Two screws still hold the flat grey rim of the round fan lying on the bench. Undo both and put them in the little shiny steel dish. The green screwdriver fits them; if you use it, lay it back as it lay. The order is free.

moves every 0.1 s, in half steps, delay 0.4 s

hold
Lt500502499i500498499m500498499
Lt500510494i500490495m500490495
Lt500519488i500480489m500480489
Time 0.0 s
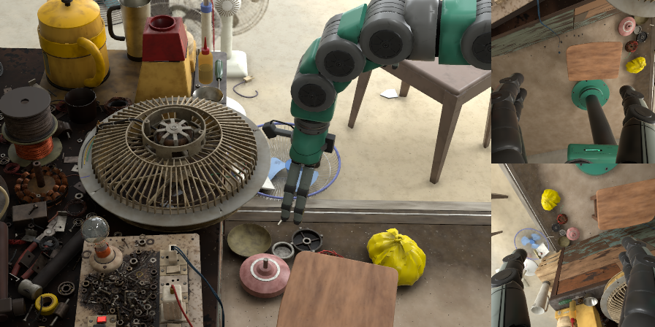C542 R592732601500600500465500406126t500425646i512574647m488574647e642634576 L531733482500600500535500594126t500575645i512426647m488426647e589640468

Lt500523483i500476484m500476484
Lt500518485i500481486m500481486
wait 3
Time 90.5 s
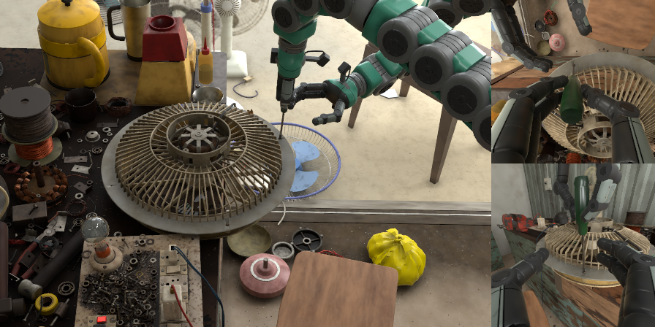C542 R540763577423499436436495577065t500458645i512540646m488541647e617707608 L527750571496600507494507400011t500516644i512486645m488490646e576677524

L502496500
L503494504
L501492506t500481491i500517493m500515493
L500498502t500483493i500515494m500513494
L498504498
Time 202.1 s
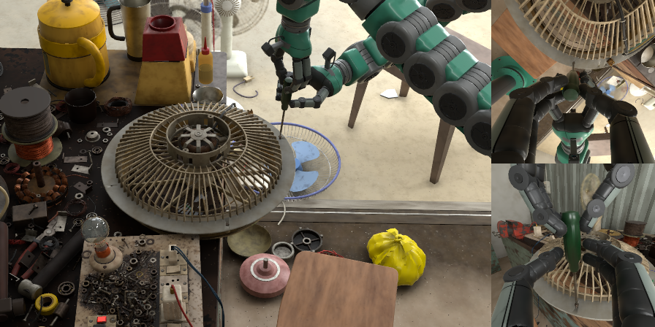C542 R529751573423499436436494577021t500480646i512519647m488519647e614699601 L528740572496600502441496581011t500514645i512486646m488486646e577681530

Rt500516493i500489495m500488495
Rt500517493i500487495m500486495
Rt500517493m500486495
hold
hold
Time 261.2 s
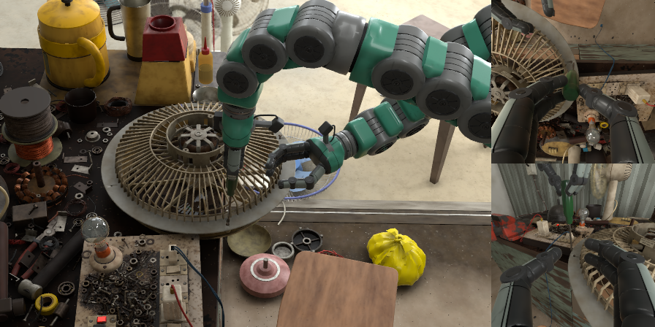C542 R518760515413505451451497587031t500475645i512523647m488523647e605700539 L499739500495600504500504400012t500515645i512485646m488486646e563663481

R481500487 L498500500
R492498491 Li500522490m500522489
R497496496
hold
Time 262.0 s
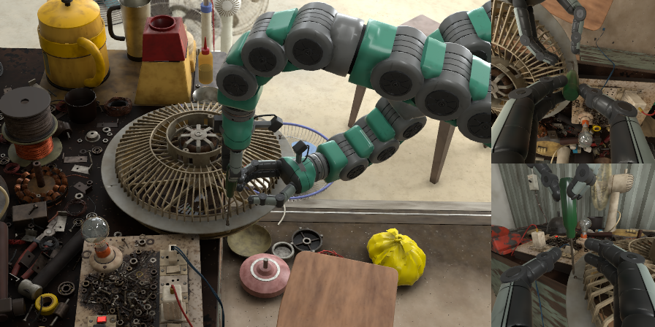C542 R507761508413497451451497587031t500475645i512523647m488523647e596707543 L498741501494600504508504400012t500515645i512485646m488486646e563664481

L501502504
L501502504
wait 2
L500500500
hold
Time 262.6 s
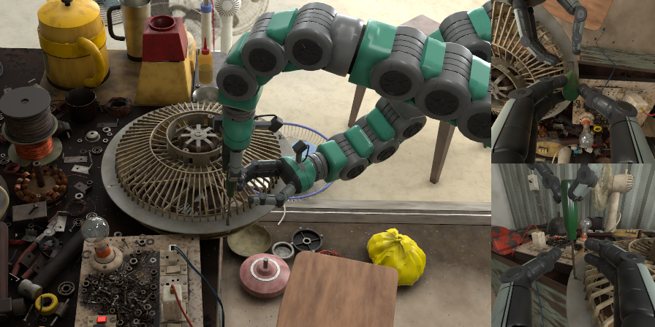C542 R507761508413497451451497587031t500475645i512523647m488523647e596707543 L499741501494600504507504400012t500515645i512485646m488486646e563664482

hold
L500500500
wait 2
L500500502
hold
L500500500
hold
L500500500
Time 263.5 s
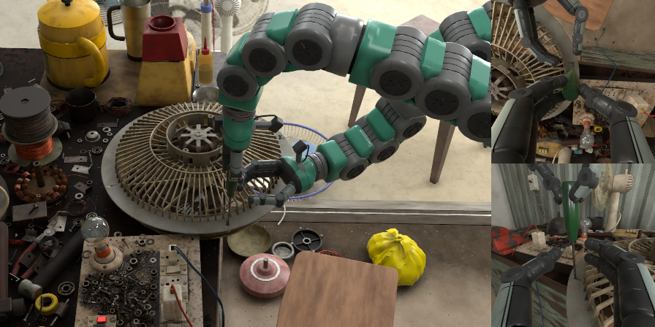C542 R507761508413497451451497587031t500475645i512523647m488523647e596707543 L499741502494600504507504400012t500515645i512485646m488486646e563664482

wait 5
L498500500
L498502500
hold
L500504500
hold
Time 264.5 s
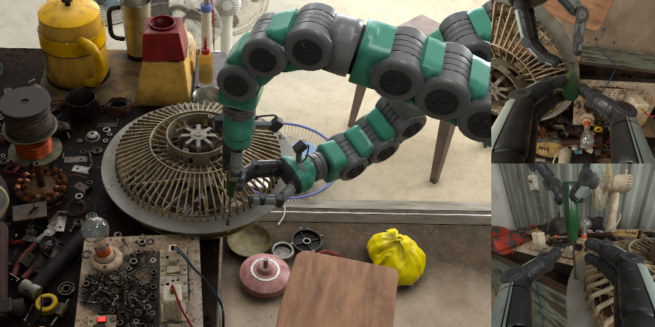C542 R507761508413497451451497587031t500475645i512523647m488523647e596707543 L499741502494600504507504400012t500515645i512485646m488486646e563664482

hold
hold
hold
hold
L500502498
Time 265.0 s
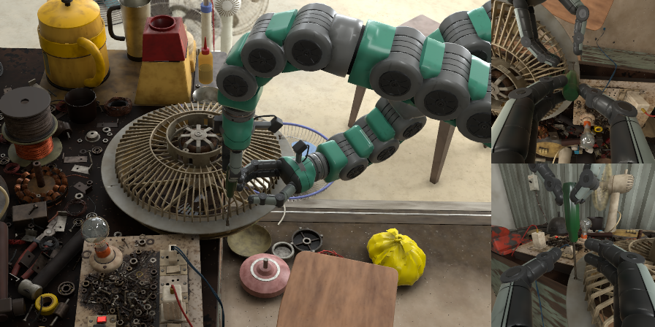C542 R507761508413497451451497587031t500475645i512523647m488523647e596707543 L498742502494600504507505400012t500515645i512485646m488486646e563664482

L499502496500498500500
L499502496500496500500
L500502498500502500500
L500500498500508500500
L500500498500502500500
L500500498500494500500
L500500498500496500500
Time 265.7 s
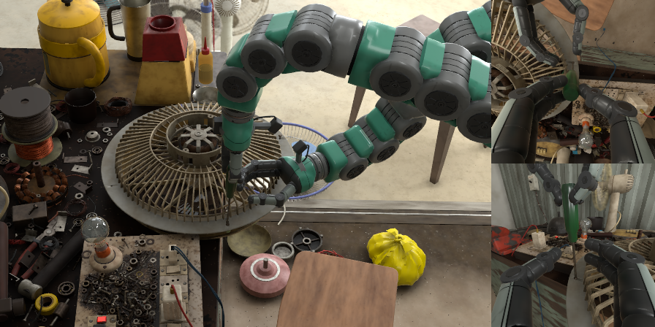C542 R507761508413497451451497587031t500475645i512523647m488523647e596707543 L498742502494600504507505400012t500515645i512485646m488487646e563664482

hold
L500500500498502500500
hold
hold
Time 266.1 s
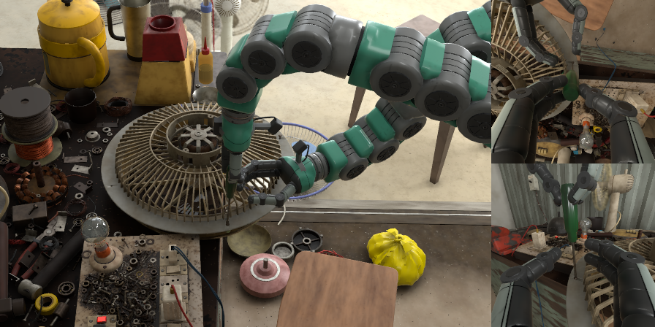C542 R507761508413497451451497587031t500475645i512523647m488523647e596707543 L498742501494600504508505400012t500515645i512485646m488487646e563664481

hold
L500500502
L503502504
L503502506
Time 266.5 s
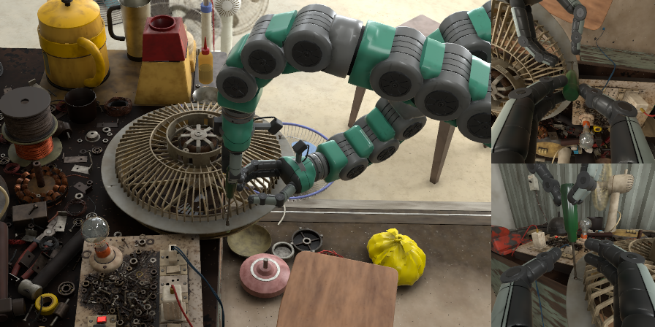C542 R507761508413497451451497587031t500475645i512523647m488523647e596707543 L498742501494600504507504400012t500515645i512485646m488487646e563664482

hold
hold
hold
L500502502502478498500
R498498498e496498511 L500502502502452498500
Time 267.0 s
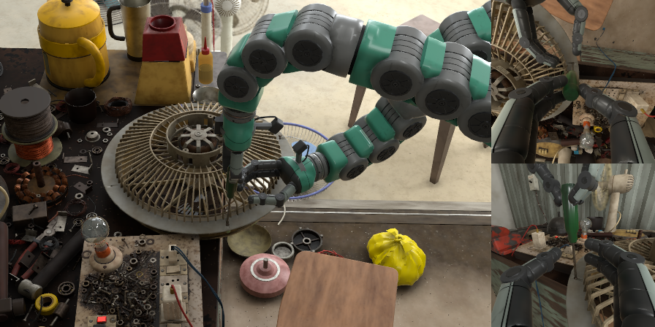C542 R507761508413497451451497587031t500475645i512523647m488523647e596707543 L499742502494600504507504400012t500515645i512485646m488487646e563664482

R495496497e496496513 L500502500504422497500
R493492495e496494511 L502502500504400497500
R493490495e497494507 L502502502504386497500
R493490495e497494507 L501502504504382497500
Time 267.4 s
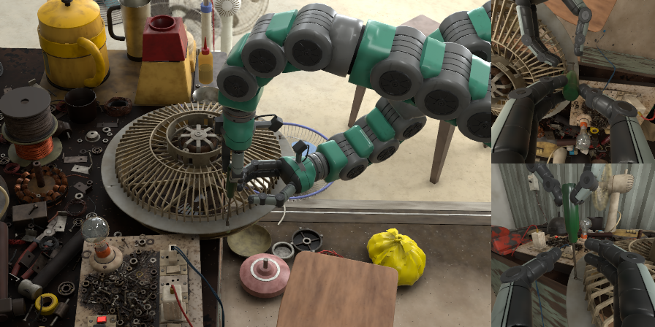C542 R507761508413497451451497587031t500475645i512523647m488523647e596707544 L499742502494600504522505403012t500515645i512485646m488486646e563665483

R491492496e497494507 L500502500506382499500e501502504
R491490496e497494507 L502502502506384499500
R491490494e499494504 L502500502504384499500
R491490496e499494504 L501500504504382497500
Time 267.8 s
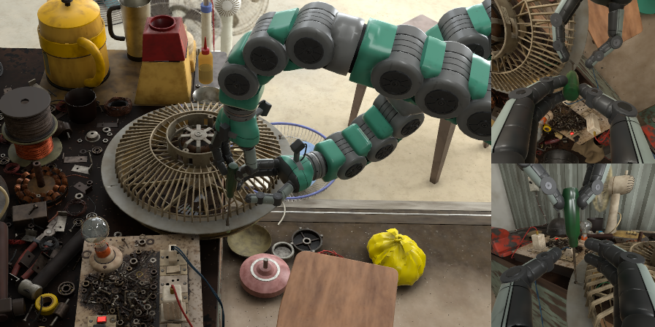C542 R505759507413497451451497587031t500475645i512523647m488523647e595706546 L499742502494600502583506445012t500515645i512485646m488486646e564665484

R491490494e499494504 L498502502506382497500
R493490493e499494504 L498502502506382499500
R491490494e499494504 L498502502504382499500
R491490494e499496504 L498500502504384499500
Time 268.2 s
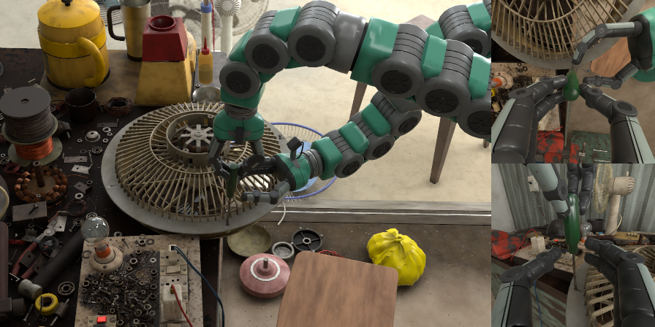C542 R503757506413497451451497587031t500475645i512523647m488523647e595705547 L499742503494600500597506524012t500515645i512485646m488486646e564666487

R491490496e499496504 L498500500504384499500e496528521
R493490493e500494502 L498502502504386499500e493512507
R493490495 L498502500504388497500e490508502
R493490495 L498502498504388497500e489506498
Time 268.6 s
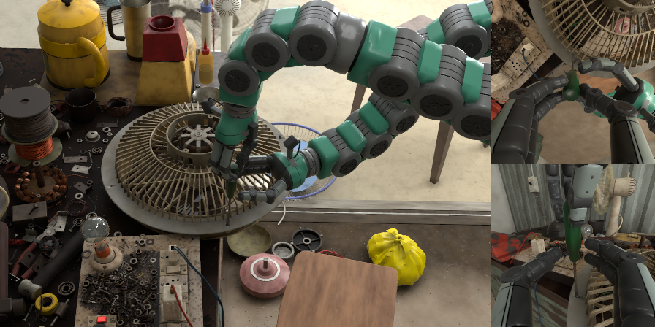C542 R501755505413497451451497587031t500475645i512523647m488523647e595704548 L499742503495600500548503588012t500515645i512485646m488486646e564672491

L498502498504388499500e491506498
R496496499 L498500498504390499500e493502495
L500500500504404499500e494498491
L500502500504426499500e496496489
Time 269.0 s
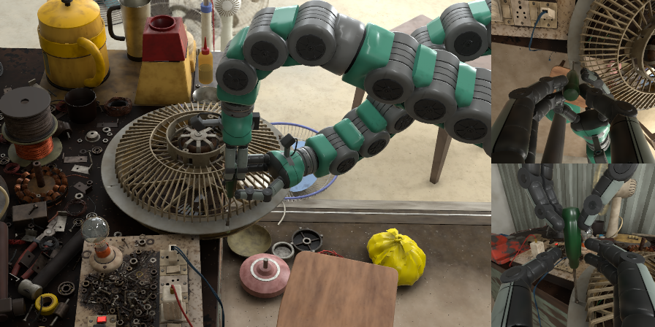C542 R500753504413497451451497587031t500475645i512523647m488523647e595703548 L498742503496600499470500596012t500515645i512485646m488486646e562674492

L500502500504454499500e497498493
R500500500
hold
hold
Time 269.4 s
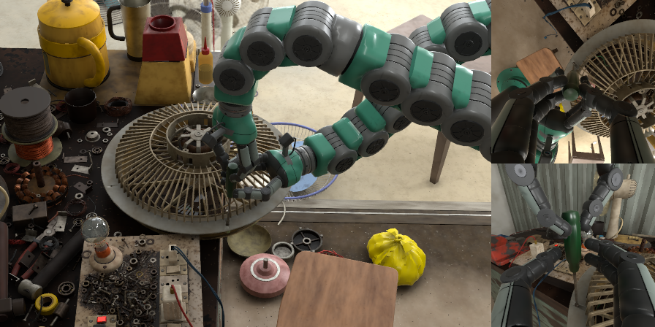C542 R499753504413497451451497587031t500475645i512523647m488523647e594703548 L498742503497600500418498557012t500515645i512485646m488486646e561673491

Ri500499500m500499500
Rt500504500i500495500m500495500
hold
Rt500504500i500495500m500495500
Rt500504500i500495500m500495500
Rt500504500i500495500m500499500
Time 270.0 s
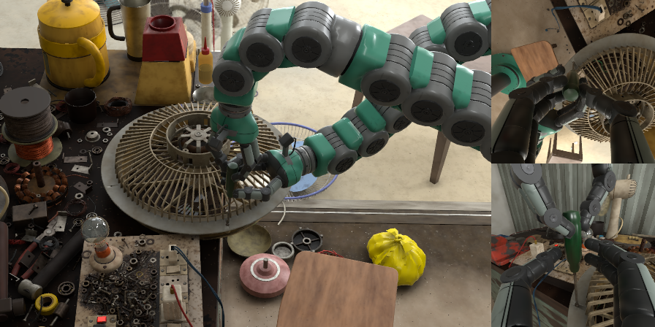C542 R499753504413497451451497587030t500476645i512523647m488523647e594703548 L498742503497600501413497549012t500515645i512485646m488486646e561673490

Rt500501499i500498499m500498499
Rt500507497i500494497m500494497
Rt500513495i500490496m500489496
Rt500515494i500488495m500487495
Rm500488496
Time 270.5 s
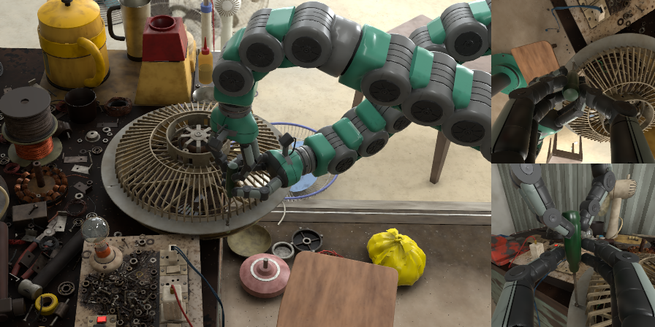C542 R499753503413497451451497587018t500482645i512517646m488517646e594703548 L498742503497600501413497549012t500515645i512485646m488486646e561673490

Ri500488496m500487496
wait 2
Lt500483492i500514494m500514494
Lt500496499i500504499m500504499
Lt500501500i500499500m500499500
Lt500501500i500499500m500499500
Lt500502500i500499500m500499500
Lt500502500i500498500m500499500
Lt500507500i500493500m500493500
Lt500508500i500491500m500491500
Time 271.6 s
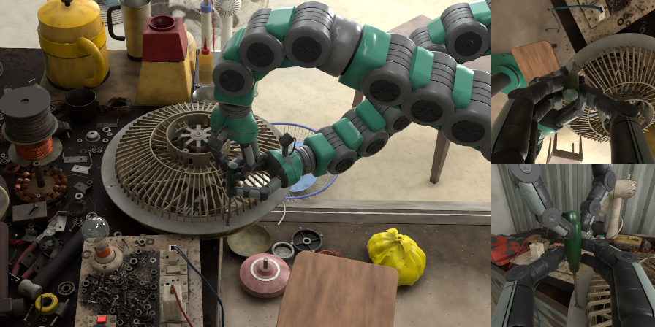C542 R499753504413497451451497587018t500482645i512517646m488517646e594703548 L498742503497600501413497549016t500516645i512483646m488484646e561673490

R500500500 Lt500506500i500494500
Li500498500m500497500
L500500500500506500500
L502498500498526502500i500501500
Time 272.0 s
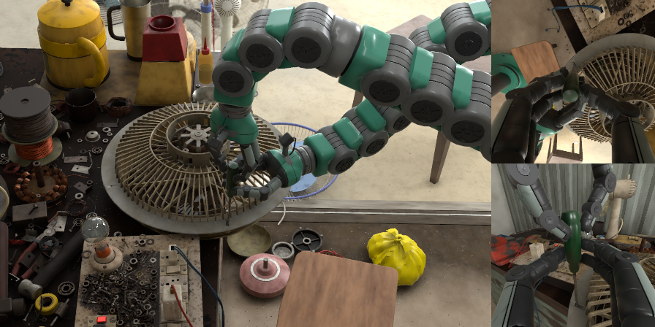C542 R499753503413497451451497587018t500482645i512517646m488517646e594702548 L498742503497600501413498549028t500523645i512477646m488478647e561673490

L502498500498552502500
L502496502498582502500
L502502502496604501500
L502500500496614501500
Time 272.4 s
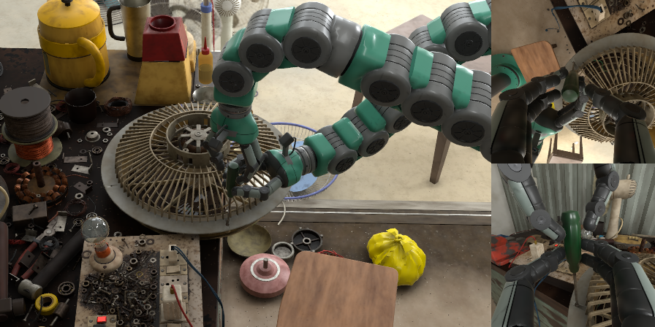C542 R499753504413497451451497587018t500482645i512517646m488517646e594702548 L498742503497600500417497556033t500525645i512475646m488475647e562672490

L502498500496616501500
L502498500496616503500
L502498498496616503500
L500498498496616501500
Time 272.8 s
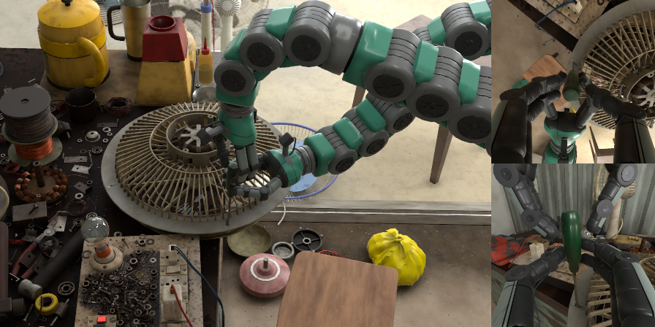C542 R499752504413497451451497587018t500482645i512517646m488517646e594702548 L499742503496600500461498592033t500525645i512475646m488475647e562668487

L502502500496616501500
L502502498496616501500
L501500496494616501500
L500502498494618501500
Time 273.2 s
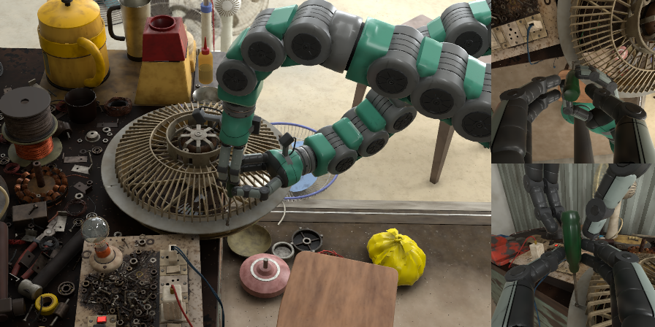C542 R499752503413497451451497587018t500482645i512517646m488517646e594702548 L499741503495600500550502587033t500525645i512475646m488475647e562665485

L500502498494616501500
L500500498496616501500
L500500498496616501500
L498500498494616501500
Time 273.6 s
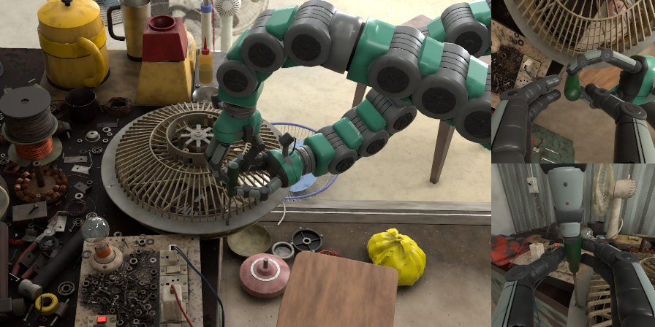C542 R499752504413497451451497587018t500482645i512517646m488517646e594702548 L499742503495600501595505531033t500525645i512475646m488475647e562664483

L498500500494616501500
L498500498496618501500
L498500498496618501500
L498500500494616501500
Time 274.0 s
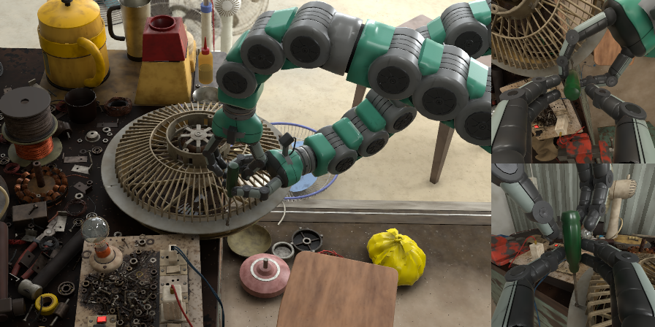C542 R499752504413497451451497587018t500482645i512517646m488517646e594702548 L499742502495600502587505451033t500525645i512475646m488475647e562664482

L498500500494616501500
L498500502494616501500
L498500500496616501500
L498498502496616501500
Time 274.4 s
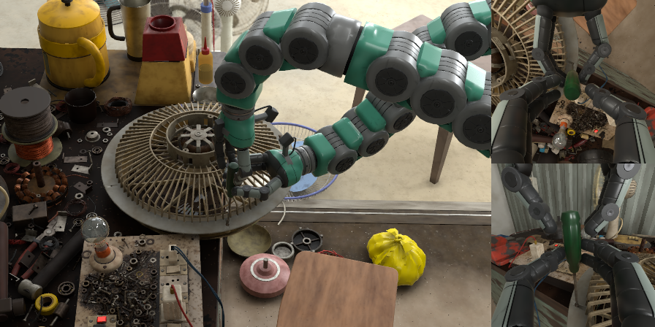C542 R499752504413497451451497587018t500482645i512517646m488517646e594702548 L498742502495600502523503403033t500525645i512475646m488475647e561665481

L498498500496616501500
L499500504496616503500
L500500500496608501500
L500500502496588501500
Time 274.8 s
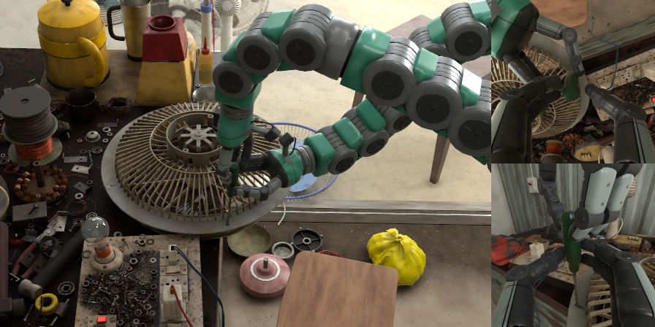C542 R499753504413497451451497587018t500482645i512517646m488517646e594702548 L498742502496600501444499417033t500525645i512475646m488475647e560668479

L500500502498562500500
L500502500500530500500
hold
hold
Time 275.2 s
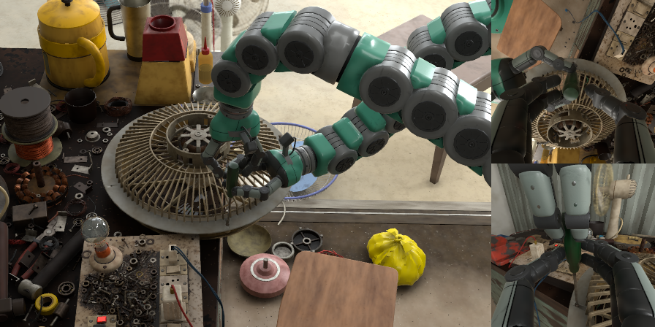C542 R499752504413497451451497587018t500482645i512517646m488517646e594702548 L498741503496600501401496488033t500525645i512475646m488475647e559671478

L500502500500500500500
hold
Lt500496500i500503500m500504500
Lt500495500i500505500m500505500
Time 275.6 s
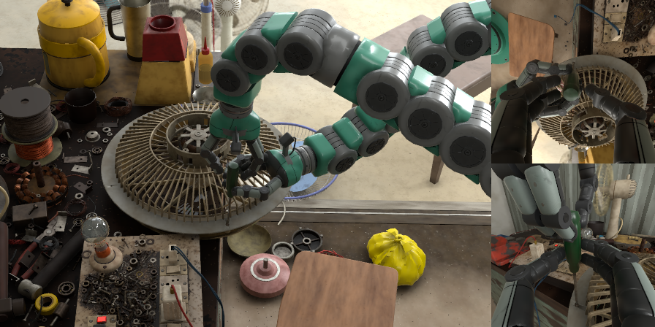C542 R499753504413497451451497587018t500482645i512517646m488517646e594702548 L498741503496600501400496502033t500525645i512475646m488475647e558671477

Lt500495500m500505500
Lt500495500i500505500m500505500
Lt500495500i500505500m500505500
Lt500495500m500505500
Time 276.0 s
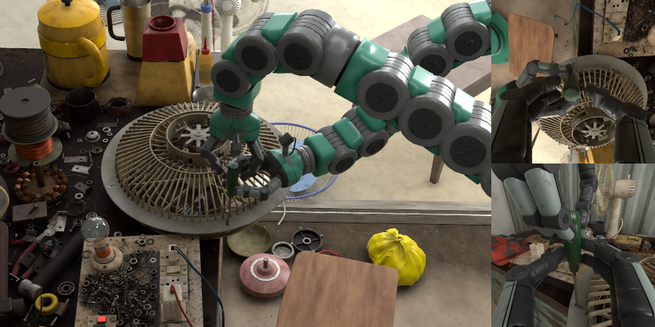C542 R499753504413497451451497587018t500482645i512517646m488517646e594702548 L498742503496600501400496502030t500523645i512477646m488477647e558671477

Lt500495500i500505500m500505500
Lt500499500i500501500m500501500
Lt500488495i500509497m500509497
Lt500478489i500517493m500517493
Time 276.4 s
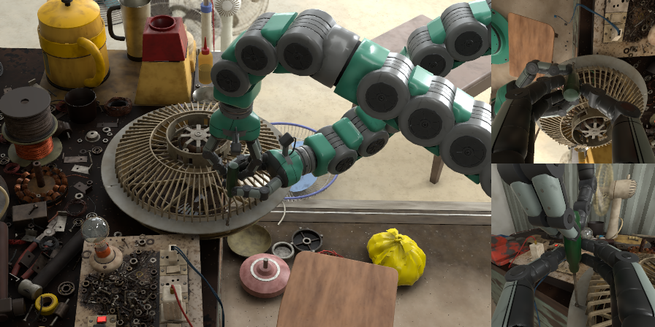C542 R499753504413497451451497587018t500482645i512517646m488517646e594702548 L498742503496600501400496502018t500517645i512482646m488483647e558671477

Lt500473485i500521490m500521490
hold
Lt500474486i500521491m500521491
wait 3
Rt500511496i500492497m500491497 L500500500
Rt500504499i500497499m500497499
Rt500499500i500501500m500501500
Rt500499500i500501500m500501500
Rt500498500i500502500m500502500
Rt500498500i500502500m500502500
Rt500497500i500503500m500503500
Ri500503500m500503500
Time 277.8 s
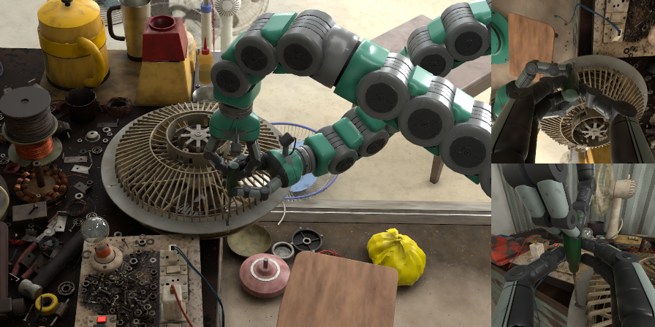C542 R499753504413497451451497587021t500480645i512518646m488518647e594702548 L498742503497600501400497502011t500514645i512485646m488486646e558671477

Ri500503500m500503500
hold
Rt500499500i500502500
Rm500501500
hold
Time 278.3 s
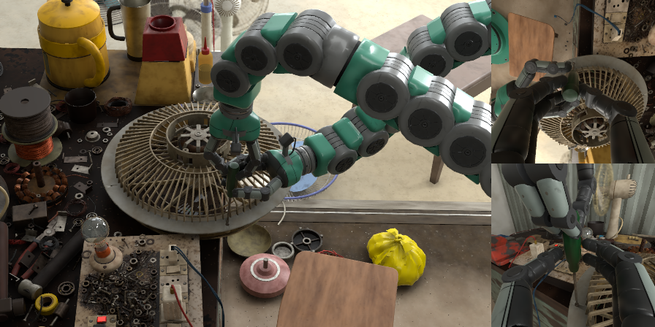C542 R499753504413497451451497587029t500476645i512522646m488522647e594702548 L498742503497600501400497502011t500514645i512485646m488486646e558671477

hold
L500502500
L498502500500496500500
L498502500502476500500
L500502500502450498500
L499502496503418495500
L499502496505392495500
L499500496506380497500
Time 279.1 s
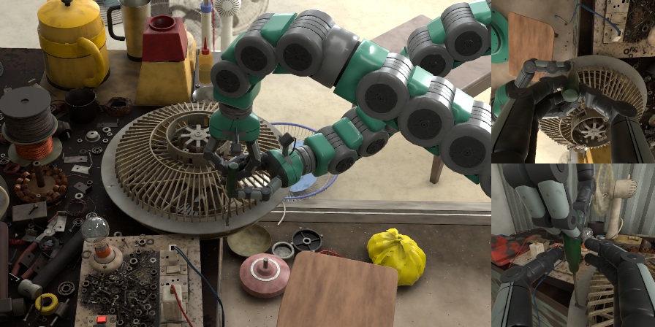C542 R499753504413497451451497587031t500476645i512523647m488523647e594702548 L498742503497600502400497495011t500514645i512485646m488486646e558671477

L502500498506378497500
L504500497506378497500
L504500497506376497500
L504500499504376499500
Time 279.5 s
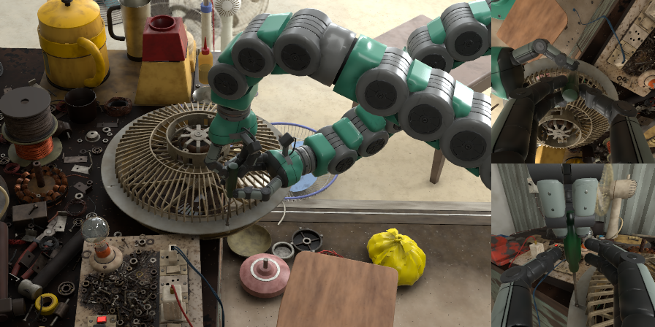C542 R499753503413497451451497587031t500476645i512523647m488523647e594702548 L498742502498600503434501425011t500514644i512485646m488486646e558669478

L502500500504376499500
L504502501504378499500
R500498500 L504502501506378499500
L503500504506376499500
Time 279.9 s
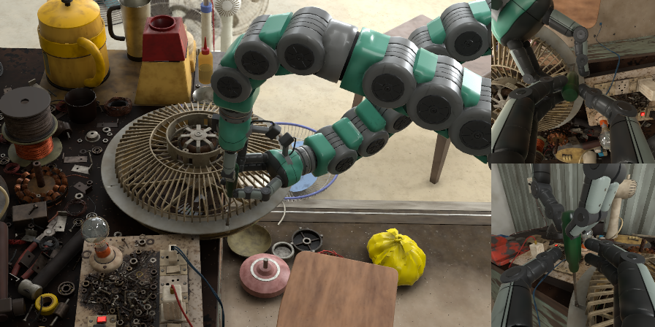C542 R499753504413497451451497587031t500476645i512523647m488523647e594703548 L498742502496600505504505400011t500514644i512485646m488486646e561665479

L502500502506376497500
L503500504504376497500
L500500502504376497500
L501502504504378499500
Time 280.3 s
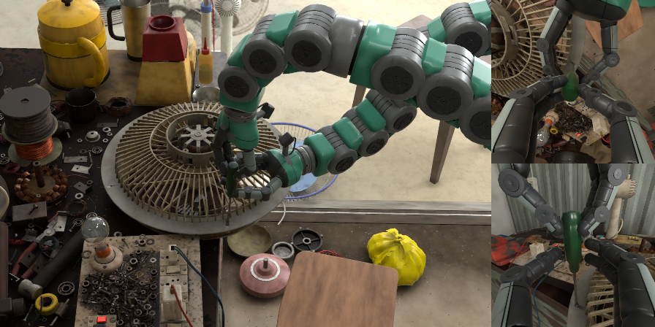C542 R499752504413497451451497587031t500476645i512523647m488523647e594702548 L499742502493600504579508439011t500514644i512485646m488486646e563663480

L500502502506378499500
L499500504506376497500
L498500502506376497500
L497500505504378499500
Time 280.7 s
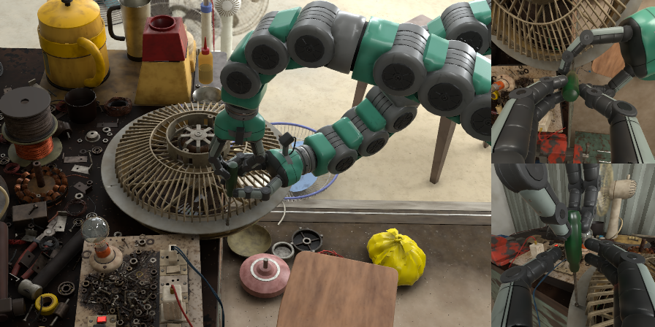C542 R499752504413497451451497587031t500476645i512523647m488523647e594702548 L499742503492600501597507521011t500514644i512485646m488486646e564663483

L496502501504376499500
L496502503506376497500
L496502501506376497500
L494500499506376499500
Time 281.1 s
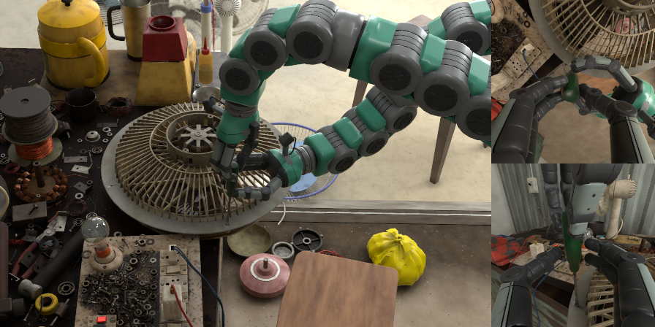C542 R499752504413497451451497587031t500476645i512523647m488523647e594702548 L499742503494600499547504588011t500514644i512485646m488486646e563664485

L496500499504380499500
L498500498504402497500
L498502500502428500500
L500502498500460500500
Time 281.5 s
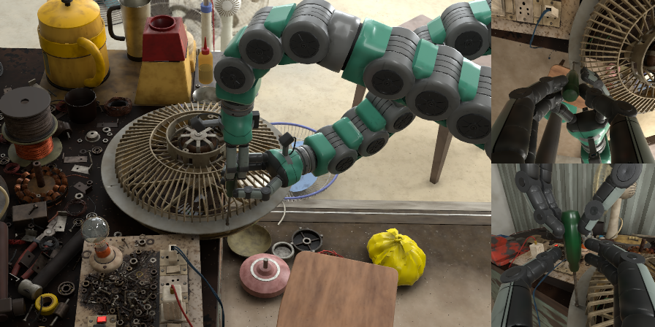C542 R499752504413497451451497587031t500476645i512523647m488523647e594702548 L498742504497600499463500593011t500514644i512485646m488486646e561669488

L500500500500484500500
hold
Lt500475487i500522490m500522490
R500500498
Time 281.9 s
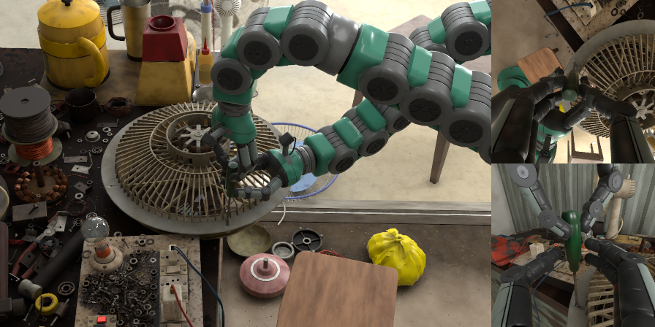C542 R499752504413497451451497587031t500476645i512523647m488523647e594702548 L498742503498600499420499560011t500514644i512485646m488486646e561672490

R502500498
R502500498t500502500i500497500m500497500
Rt500504500i500495500m500495500e501500508
R500500498t500504500m500495500
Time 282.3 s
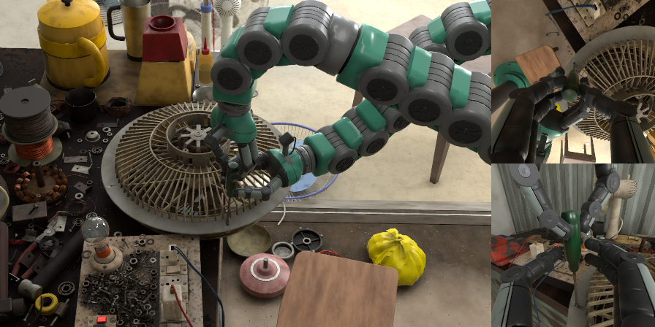C542 R499752503413497451451497587031t500476645i512523647m488523647e594702548 L498742503498600499419499559011t500514644i512485646m488486646e560673490

Rt500504500i500495500m500495500
Rt500504500i500495500m500498500
Rt500504501i500500499m500499500
Rt500502500i500497499m500496499
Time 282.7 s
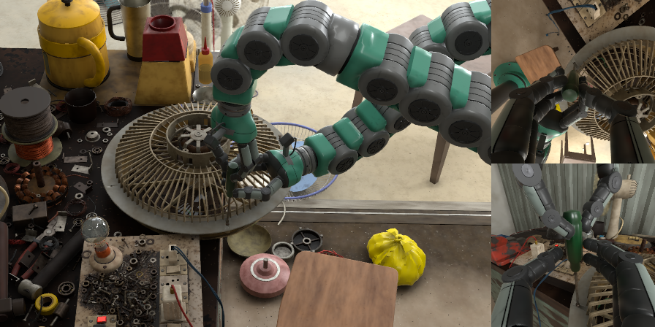C542 R499752503413497451451497587024t500479645i512520647m488520647e595702548 L498742503498600499419499559011t500514644i512485646m488486646e560673490

Rt500507497i500492497m500491497
Rt500513494i500487496m500486495
Rt500514493i500486495m500485494
Rt500514494i500486495m500485495
R502500500
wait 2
Lt500487495i500511496m500512496
Lt500500499i500501500m500501500
Lt500501500i500499500m500499500
Lt500502500i500499500m500499500
Lt500502500i500498500m500499500
Lt500502500i500498500m500499500
